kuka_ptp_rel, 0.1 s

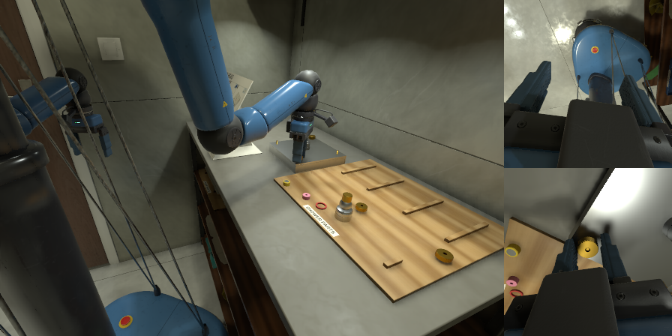R joints 26 9 101 0 -109 -110, 443 -394 50, 0 0 -100, 99 -11 0, 34. L joints 15 -30 135 0 -105 -1, 243 260 46, 0 0 -100, 25 -97 0, 94. Torso joints 743. Base. Camera -293 -485 377, 84 29 -46, 33 -94 1

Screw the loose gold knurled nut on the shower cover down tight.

R: PTP_REL {A1 0.02, A2 0.05, A3 -0.08, A4 0.03, A5 -0.02, A6 -11.92}
